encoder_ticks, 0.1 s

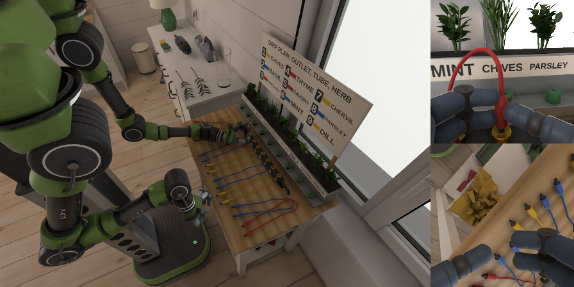R joints -2 -40 142 -17 -102 -48, 274 -208 843, 45 21 -87, 52 73 45, 18, tips 0 -18 129, 12 17 131, -12 17 131. L joints -9 -3 77 102 -38 -24, 627 88 821, 99 -10 -2, -10 -99 -11, 3, tips 0 10 126, 12 -11 130, -12 -11 130. Torso joints 600. Base. Camera 249 -542 1608, 18 62 -77, 92 -37 -9
2026,1596,3664,1850,888,1496,18,0,-18,129,12,17,131,-12,17,131,1949,2012,2926,3209,1621,1779,3,0,10,126,12,-11,130,-12,-11,130,600,0,0,2048

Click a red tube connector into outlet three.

2027,1597,3663,1850,887,1496,17,0,-18,130,12,17,131,-12,17,131,1950,2012,2921,3210,1619,1777,0,0,-3,117,12,1,123,-12,2,122,600,0,0,2048
